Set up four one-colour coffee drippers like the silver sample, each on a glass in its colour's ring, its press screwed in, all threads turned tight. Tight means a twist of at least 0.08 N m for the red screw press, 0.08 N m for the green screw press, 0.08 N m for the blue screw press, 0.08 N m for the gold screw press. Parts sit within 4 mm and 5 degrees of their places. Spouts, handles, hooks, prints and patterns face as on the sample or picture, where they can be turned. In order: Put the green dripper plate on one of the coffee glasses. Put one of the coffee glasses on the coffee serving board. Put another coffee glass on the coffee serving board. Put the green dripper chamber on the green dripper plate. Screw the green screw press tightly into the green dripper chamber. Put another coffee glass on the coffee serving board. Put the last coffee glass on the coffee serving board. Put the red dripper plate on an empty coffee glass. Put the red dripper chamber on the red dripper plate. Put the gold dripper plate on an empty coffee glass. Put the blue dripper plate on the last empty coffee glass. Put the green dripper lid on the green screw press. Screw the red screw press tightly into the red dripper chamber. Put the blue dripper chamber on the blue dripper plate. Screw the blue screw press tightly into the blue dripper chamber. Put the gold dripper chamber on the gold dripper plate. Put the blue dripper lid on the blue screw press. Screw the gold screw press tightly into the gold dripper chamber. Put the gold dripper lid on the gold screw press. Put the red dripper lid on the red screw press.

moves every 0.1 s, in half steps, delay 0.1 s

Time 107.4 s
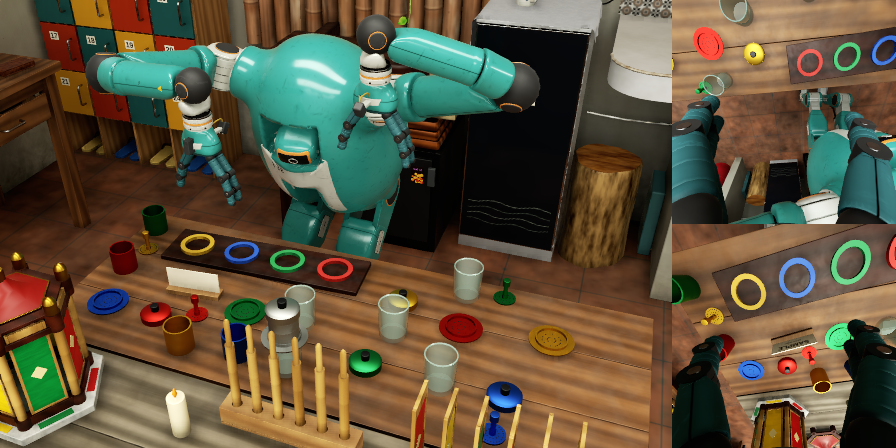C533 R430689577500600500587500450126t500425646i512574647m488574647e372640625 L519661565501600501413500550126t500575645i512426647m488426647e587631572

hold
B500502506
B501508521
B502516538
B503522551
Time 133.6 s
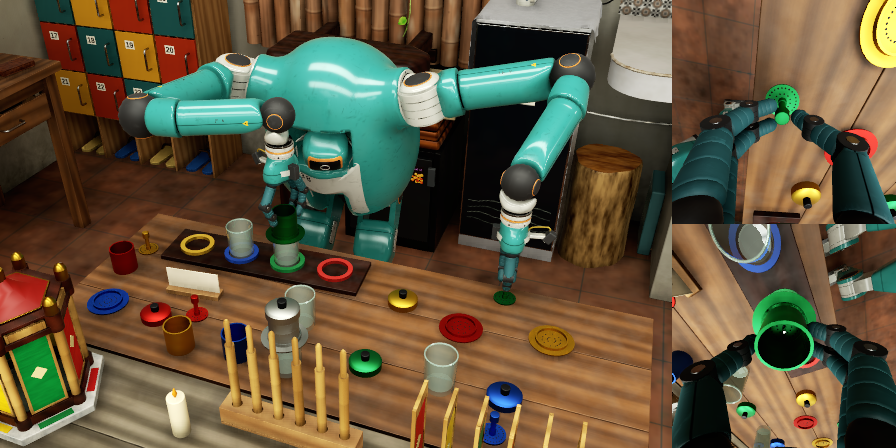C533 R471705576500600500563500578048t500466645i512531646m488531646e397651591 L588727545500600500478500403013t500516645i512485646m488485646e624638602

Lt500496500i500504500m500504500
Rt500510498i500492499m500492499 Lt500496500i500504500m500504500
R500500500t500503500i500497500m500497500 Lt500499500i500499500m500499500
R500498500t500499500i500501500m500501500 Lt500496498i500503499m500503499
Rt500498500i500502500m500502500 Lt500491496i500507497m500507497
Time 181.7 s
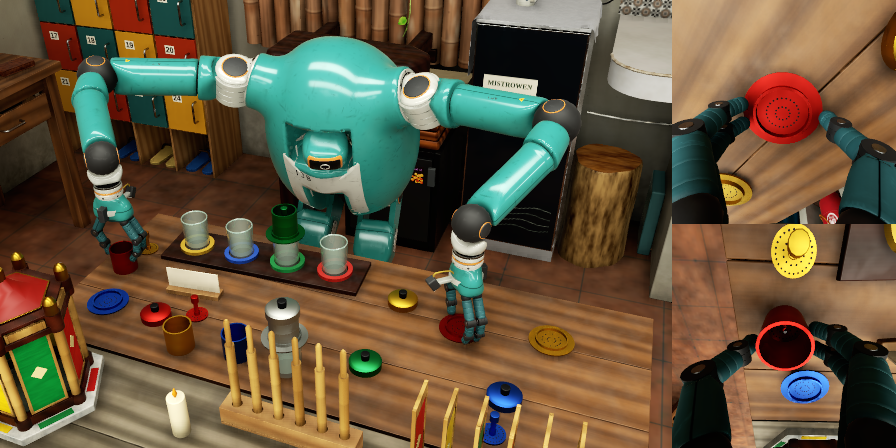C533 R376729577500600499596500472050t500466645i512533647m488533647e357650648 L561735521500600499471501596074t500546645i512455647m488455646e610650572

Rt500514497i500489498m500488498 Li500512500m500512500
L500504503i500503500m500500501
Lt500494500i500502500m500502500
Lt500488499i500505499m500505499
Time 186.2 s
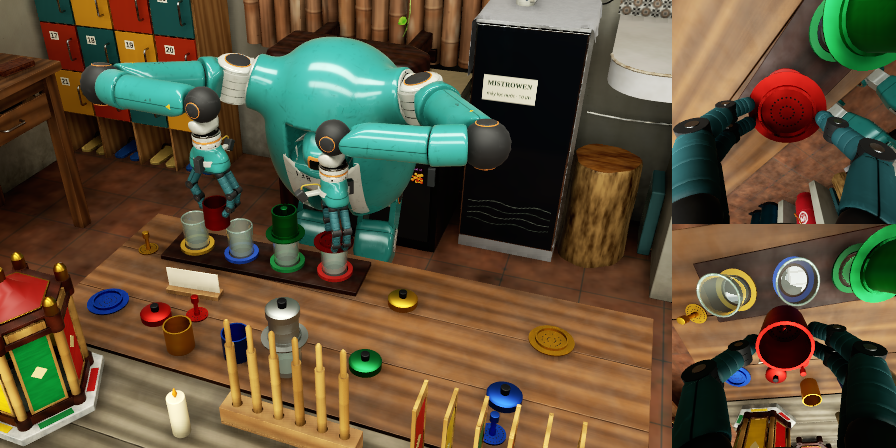C533 R433698576500600500591500458048t500467645i512532647m488533647e370643617 L498713567500600500470500595064t500542645i512462647m488461647e570649547

Lt500491499i500507499m500507499
L500498500t500497500i500501500m500501500
L500496500t500503500i500494500m500494500
Lt500506500i500491500m500492500
Li500491500m500492500
Li500495500
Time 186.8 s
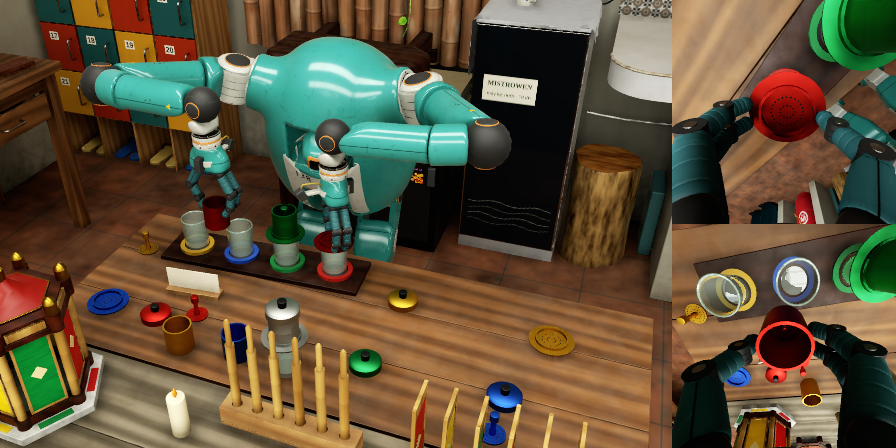C533 R433698576500600500591500458048t500467645i512532647m488533647e370643617 L498712567499600500470500595070t500545645i512458647m488457647e570649547

Lm500498500
hold
R503498500 L500496500t500499500
R507492499498502501500 L502482499502498499500t500495500i500503500m500503500
R516484497 L509466495502494499500t500498501i500502500m500502500
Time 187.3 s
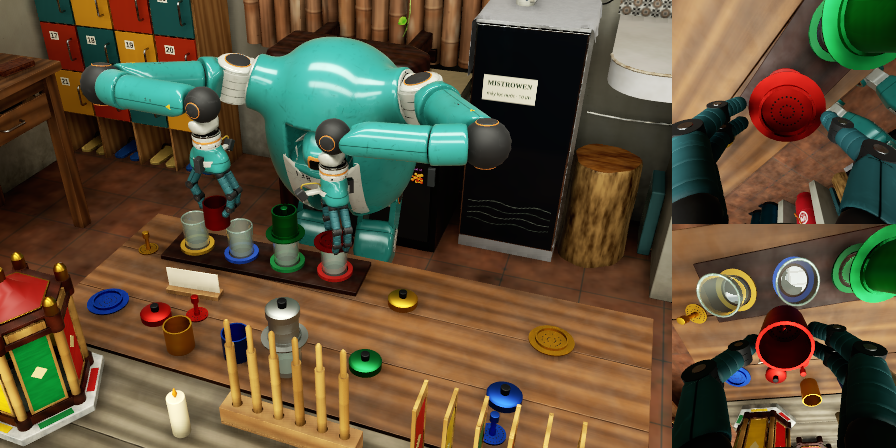C533 R433698576500600500591500458048t500467645i512532647m488533647e370643617 L498712567500600500470500595078t500548645i512453647m488453647e570649547

R526476497500502500500 L531464484500490500500t500495500i500503500m500503500
R535470495 L557470471500486500500t500501500i500501500m500501500
R542464494500502500500 L578480459500484500500
R546458493500504500500 L588488453500484500500i500499500m500499500e595484551
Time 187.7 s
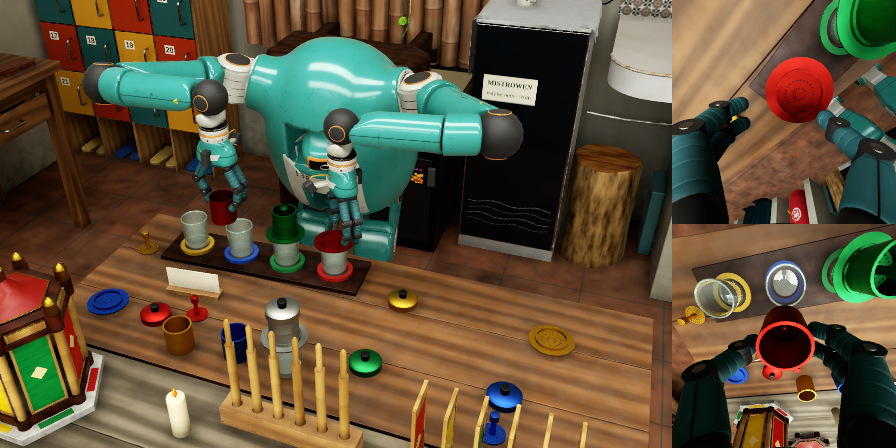C533 R438694575500600500590500457048t500467645i512532647m488533647e374641613 L504705563500600500463500593071t500544645i512456647m488456647e578645550

R549458493500504500500 L594494450500484500500e594484560
R549460493500504500500 L594498450500484500500e584486563
R552464493 L594502450499484498500
R555468491500502500500 L594504450499484498500
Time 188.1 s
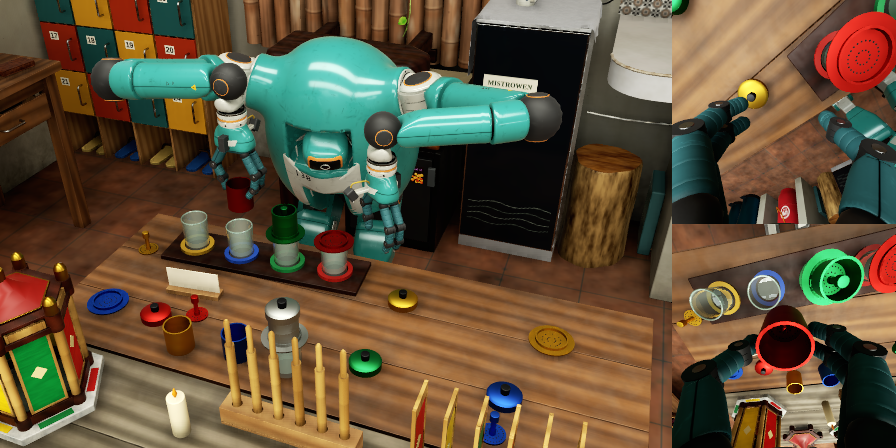C533 R449685573500600500589500454048t500467645i512532647m488533647e382636606 L524703553499600500452499588074t500546645i512455647m488455647e598642563

R558478491499504498500e545478470 L593506449500484500500
R560488491e550482469 L593508449500484500500
R562494490500502500500e551488468 L594508450499484498500
R564500489500502500500e557494465 L594510450499486498500
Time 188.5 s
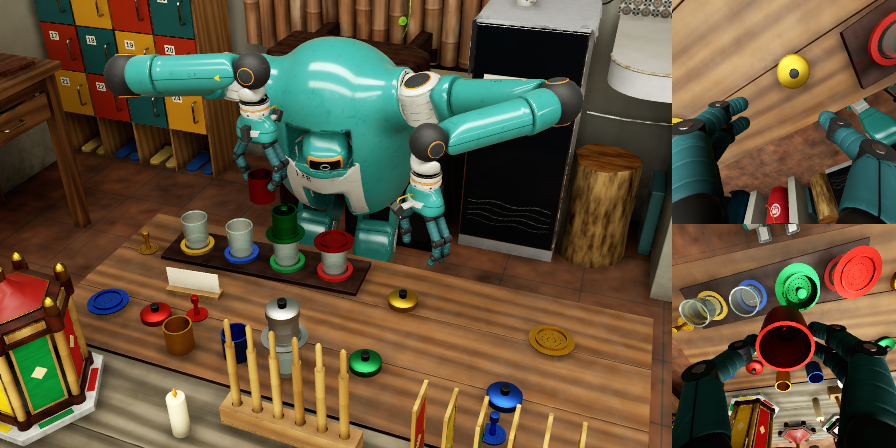C533 R462680571500600499588500452048t500467645i512532647m488533647e392632599 L545705542499600500442499581074t500546645i512455647m488455647e611640576

R564502489500504500500e555494470 L594512450500484500500
R562504490499504498500e554494474 L592512452500484500500
R560510491499504498500 L592514452499484498500
R560516491 L592516452499484498500
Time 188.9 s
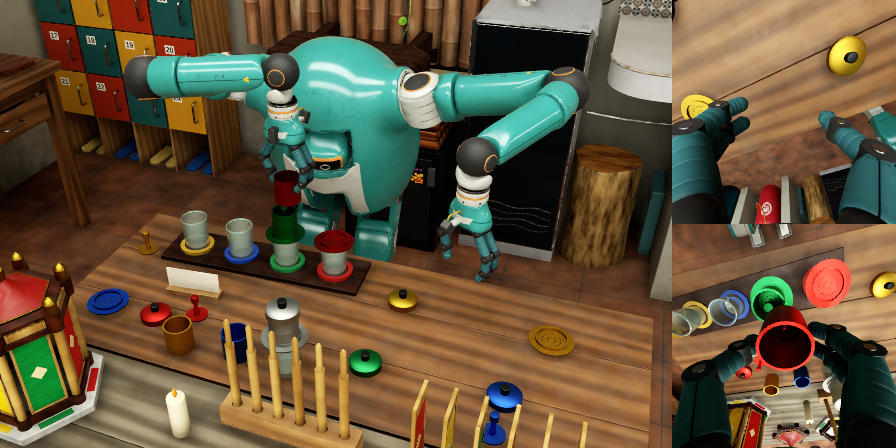C533 R476680569500600499587500450048t500467645i512532647m488533647e404630592 L565707531499600501433499574074t500546645i512455647m488455647e616638584

R555528491500502500500 L590522451499484498500
R548536492500504500500 L588530453499484498500
R542546494 L582544455500486500500
R539550494500502497500 L575556459500486500500
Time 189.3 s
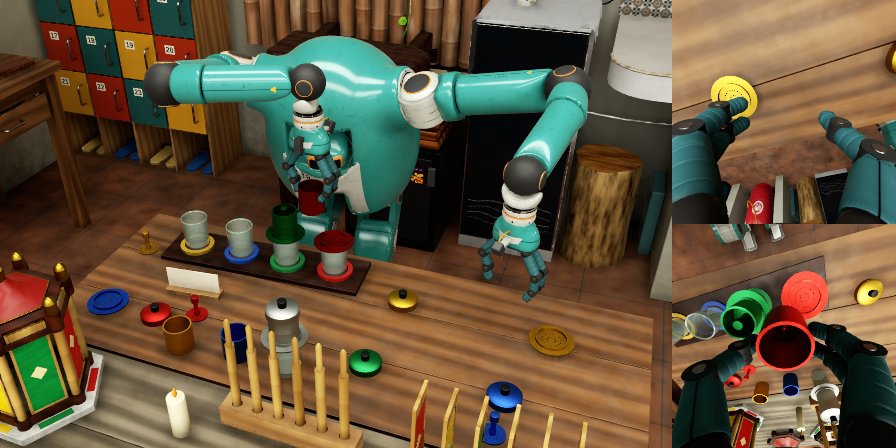C533 R488686567499600499585500448048t500467645i512532647m488533647e415633587 L585712520500600500424500565074t500546645i512455647m488455647e617639586

R532548494500504497500 L566558463499484498500
R525542495500504500500 L555554470499484498500
R519534497e520510493 L542544478499484498500
R512526498500502500500 L530532486499486498500
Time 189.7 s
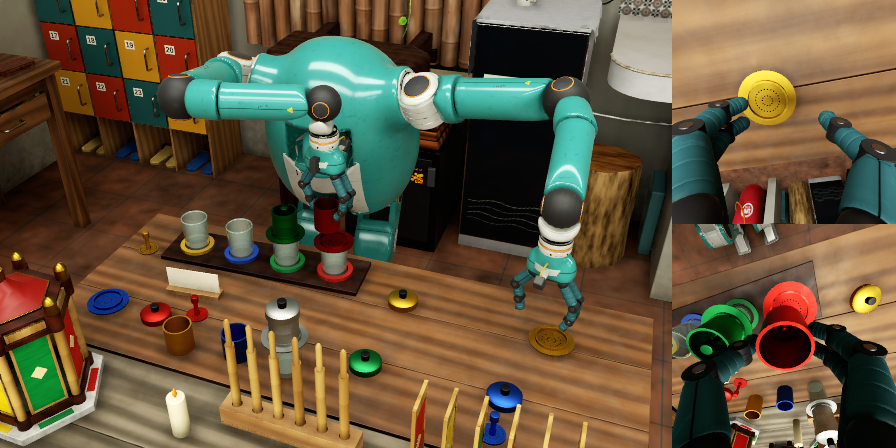C533 R495696566500600500584500446048t500467645i512532647m488533647e421638583 L600724512500600501417499556074t500546645i512455647m488455647e616643581

R504512499 L515516493499490498500
L503506497
hold
hold
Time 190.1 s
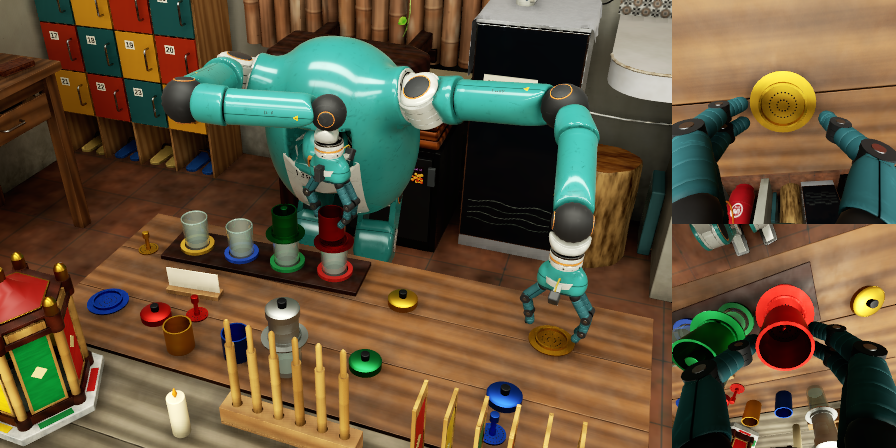C533 R496700566500600500583500445048t500467645i512532647m488533647e423639583 L604728510500600500413500550074t500546645i512455647m488455647e615645580

R505508503 L503508503
R508514506 L504516505
R505514506 L501526504501500502500
R503512503 L498528501
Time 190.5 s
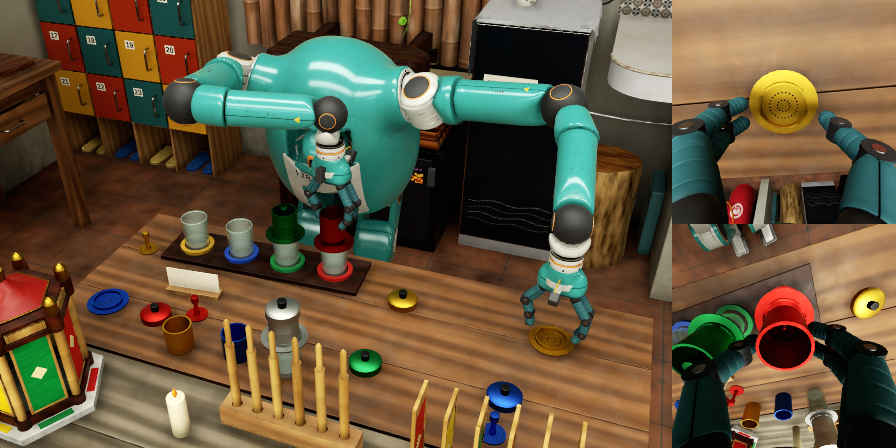C533 R497701567500600500583500445048t500467645i512532647m488533647e423640583 L604730511500600500413500550074t500546645i512455647m488455647e615646580

R500512500 L500524500
R500510500 L500518500
R500510500
R502508499
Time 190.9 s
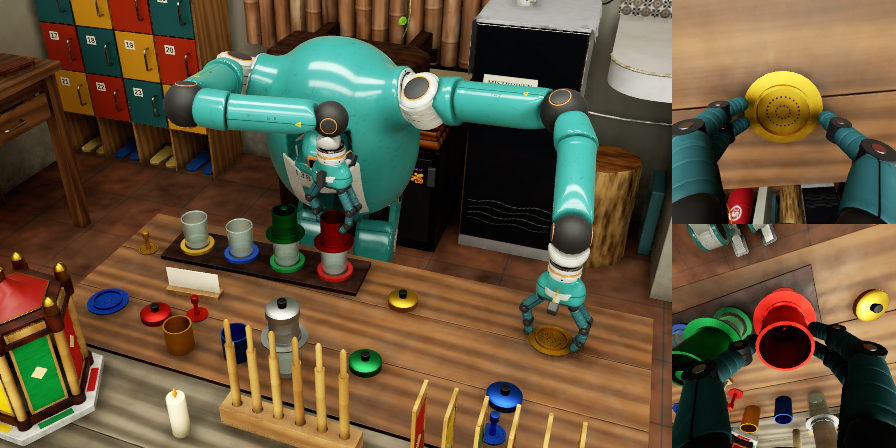C533 R497704567500600500583500445048t500467645i512532647m488533647e424642582 L604735511500600501413499550074t500546645i512455647m488455647e615647579

R502504499
Li500501500m500501500
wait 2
R500500500t500507499i500494499m500494499 Lt500491500i500508500m500508500
R500498500t500499500i500499500m500499500 Lt500488500i500512500m500512500
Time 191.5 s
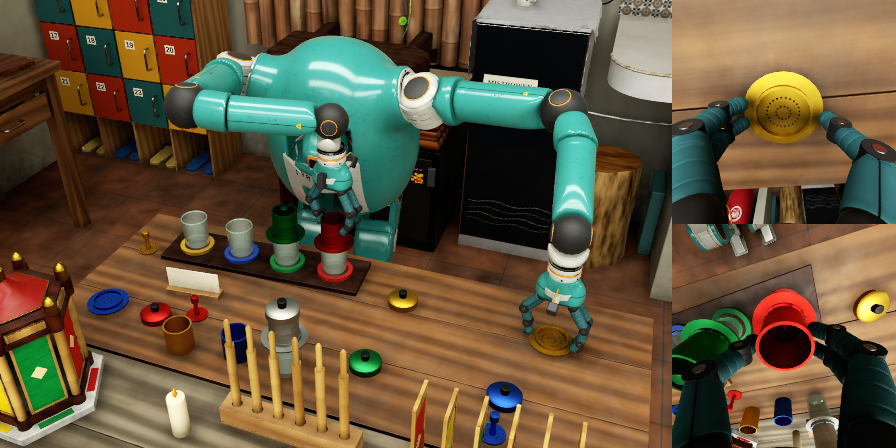C533 R498705567500600499584500445048t500467645i512532647m488533647e424642582 L604735511500600500413500550074t500546645i512455647m488455647e615647578

Rt500499500i500502500m500502500 Lt500488500i500512500m500512500
R500496500t500498500i500503500m500503500 Lt500488500i500502500m500512500
Rt500497500i500504500m500504500 Lt500497500i500502500m500502500
Rt500492500i500508500m500508500 L498506501t500492498i500506499m500506499
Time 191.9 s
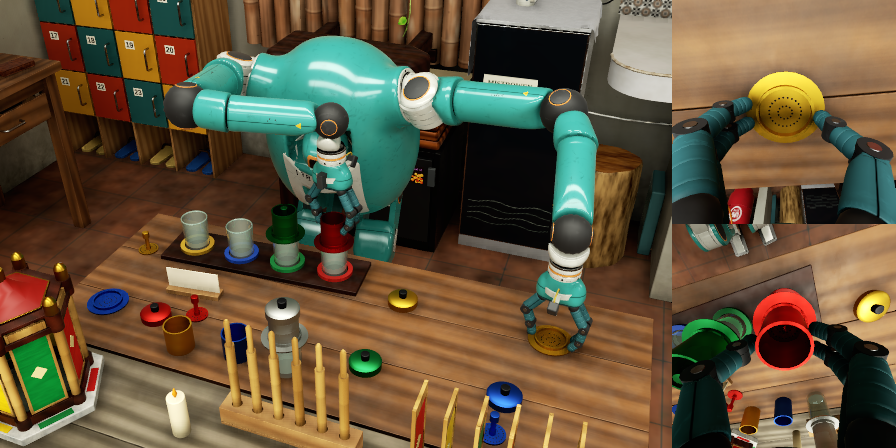C533 R497704567500600500584500445053t500465646i512534647m488534647e424642582 L604735511500600500413500550064t500540646i512459647m488460647e615647579

Rt500489500i500511500m500510500 Lt500487498i500511499m500511499
Lt500486498
Li500511499m500511499
Rt500499500i500502500 L498504501
